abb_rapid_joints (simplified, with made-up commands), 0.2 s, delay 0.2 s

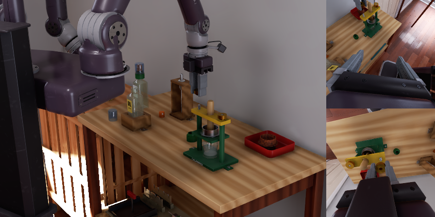R joints 7 31 34 88 1 26 -167, 460 -238 227, 3 0 -100, 35 94 1, 28. L joints -11 2 55 125 117 44 -8, 281 8 285, 17 -66 -73, -98 -18 -7, 94. Torso joints 941. Base. Camera -990 -1099 813, 77 53 -36, 56 -83 -3
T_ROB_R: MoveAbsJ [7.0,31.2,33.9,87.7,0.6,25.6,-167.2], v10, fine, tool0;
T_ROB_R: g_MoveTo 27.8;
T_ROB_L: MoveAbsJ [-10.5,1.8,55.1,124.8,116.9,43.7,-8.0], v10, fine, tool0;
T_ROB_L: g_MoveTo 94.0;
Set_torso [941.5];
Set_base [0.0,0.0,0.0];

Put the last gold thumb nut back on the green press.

T_ROB_R: MoveAbsJ [7.0,32.3,34.0,86.9,0.6,25.1,-167.1], v40, fine, tool0;
T_ROB_R: g_MoveTo 0.0;
Set_base [0.1,-0.1,0.0];
